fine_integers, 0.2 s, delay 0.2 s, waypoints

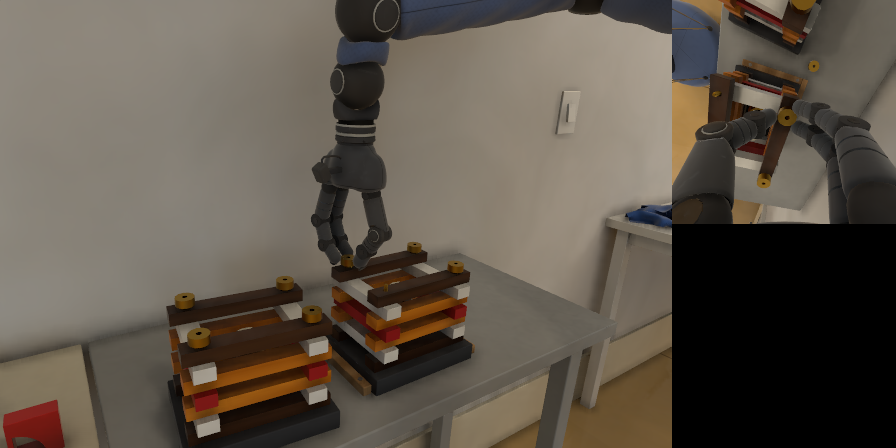R 708 -170 180, 0 1 -100, 100 -5 0, 19, tips 0 -21 176, 15 20 178, -15 21 178. Base. Camera 261 379 456, 63 -72 -31, -75 -66 2
70828,-16970,17973,-22763,-21619,-86,1936,0,-2106,17576,1517,2033,17757,-1517,2128,17774,0,0,0

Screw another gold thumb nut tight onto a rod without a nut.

70775,-17011,18016,-22646,-21734,-88,3316,0,-2781,17575,1517,2727,17762,-1517,2701,17778,5,7,6
